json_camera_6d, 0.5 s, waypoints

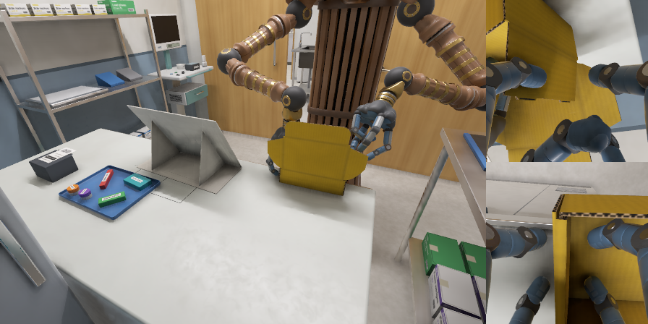R 171 27 962, 0 85 53, 38 49 -78, 66, tips 0 -43 179, 43 0 179, 0 43 178, -43 0 179. L 384 -44 819, -52 85 -6, 85 51 -14, 0, tips 0 45 178, 42 -1 178, 0 26 113, -45 0 179. Base. Camera 549, -4 -86 -52
{"right": {"position": [0.171, 0.027, 0.962], "rotation": [0.927, -0.201, 0.318, 0.376, 0.493, -0.785], "gripper": 0.066, "thumb": [0.000, -0.043, 0.179], "index": [0.043, 0.000, 0.179], "middle": [0.000, 0.043, 0.178], "ring": [-0.043, 0.000, 0.179]}, "left": {"position": [0.384, -0.044, 0.819], "rotation": [0.086, 0.120, 0.989, 0.847, 0.514, -0.136], "gripper": 0.000, "thumb": [0.000, 0.045, 0.178], "index": [0.042, -0.001, 0.178], "middle": [0.000, 0.026, 0.113], "ring": [-0.045, 0.000, 0.179]}, "base": [0.000, 0.000, 0.000]}

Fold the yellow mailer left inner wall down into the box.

{"right": {"position": [0.171, 0.043, 0.972], "rotation": [0.927, -0.173, 0.332, 0.372, 0.521, -0.768], "gripper": 0.087, "thumb": [0.000, -0.043, 0.179], "index": [0.046, 0.006, 0.183], "middle": [0.005, 0.064, 0.184], "ring": [-0.043, 0.000, 0.179]}, "left": {"position": [0.364, -0.016, 0.833], "rotation": [-0.084, -0.400, 0.913, 0.731, 0.598, 0.329], "gripper": 0.000, "thumb": [0.000, 0.045, 0.178], "index": [0.053, -0.002, 0.181], "middle": [0.000, 0.025, 0.113], "ring": [-0.045, 0.000, 0.179]}, "base": [0.000, 0.000, -0.001]}
